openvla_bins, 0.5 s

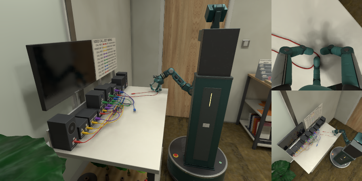R 188 6 1495, -33 89 32, 94 30 13, 21, tips 0 -19 137, 17 10 137, -16 9 136. Base. Camera 535, -1 -94 -35

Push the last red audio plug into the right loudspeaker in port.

128 122 126 128 128 128 39 128 128 128 127 127 128 128 128 129 128 128 128
